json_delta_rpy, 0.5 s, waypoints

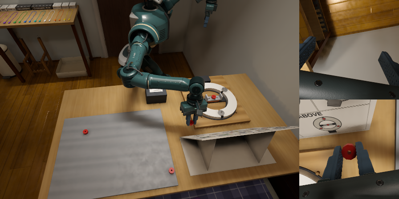R 404 -594 104, 11 -20 -97, -87 -49 0, 23. L 389 150 266, 0 0 -100, 0 100 0, 110. Base. Camera 321 -1083 792, -16 63 -76, 96 27 1

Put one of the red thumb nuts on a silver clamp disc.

{"right": {"position": {"x": 124.9, "y": 114.6, "z": 0.8}, "rotation": {"roll": -0.1, "pitch": 0.0, "yaw": 4.4}, "grip": 0.00}, "left": {"position": {"x": 0.0, "y": 0.1, "z": 0.0}}, "base": {"forward": -0.1, "left": 0.0, "turn_left": 0.0}}
